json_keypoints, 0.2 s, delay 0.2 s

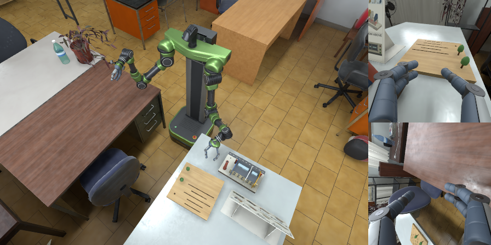R 484 -470 1157, 70 -9 -71, -69 -32 -65, 60, tips 0 -39 145, 12 38 146, -12 38 146. L 544 496 872, 91 23 -35, 22 -97 -5, 46, tips 0 32 146, 12 -31 147, -12 -31 147. Base. Camera 1208 698 2386, -46 -31 -84, -54 84 -1
{"right": {"points": [399.1, -459.4, 1241.9, 510.9, -457.0, 1183.0, 456.1, -482.5, 1131.4], "thumb": [0.0, -38.9, 145.0], "index": [11.5, 37.7, 146.4], "middle": [-11.5, 37.7, 146.4]}, "left": {"points": [435.3, 469.0, 914.4, 551.5, 464.3, 870.2, 536.9, 528.2, 873.5], "thumb": [0.0, 31.8, 145.8], "index": [11.5, -30.9, 146.6], "middle": [-11.5, -30.9, 147.1]}, "base": [0.0, 0.0, 0.000]}

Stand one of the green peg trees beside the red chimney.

{"right": {"points": [398.8, -459.5, 1241.9, 510.8, -456.9, 1183.2, 455.7, -482.7, 1131.3], "thumb": [0.0, -39.2, 145.0], "index": [11.5, 37.6, 146.5], "middle": [-11.5, 37.6, 146.5]}, "left": {"points": [503.2, 406.4, 883.2, 617.7, 382.3, 840.9, 613.4, 448.0, 842.9], "thumb": [0.0, 32.0, 145.8], "index": [11.5, -30.8, 146.9], "middle": [-11.5, -31.1, 147.0]}, "base": [-0.1, 0.0, 0.000]}
